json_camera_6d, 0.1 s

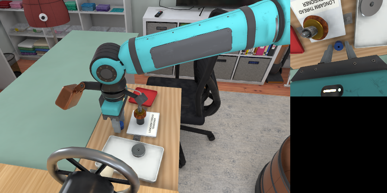R -84 88 627, 2 76 65, -16 65 -75, 39. Camera 1242, -2 -76 -65
{"arm": {"position": [-0.084, 0.088, 0.627], "rotation": [0.986, 0.091, -0.139, -0.165, 0.646, -0.746], "gripper": 0.039}}

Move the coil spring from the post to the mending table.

{"arm": {"position": [-0.085, 0.063, 0.605], "rotation": [0.986, 0.090, -0.139, -0.165, 0.647, -0.745], "gripper": 0.039}}
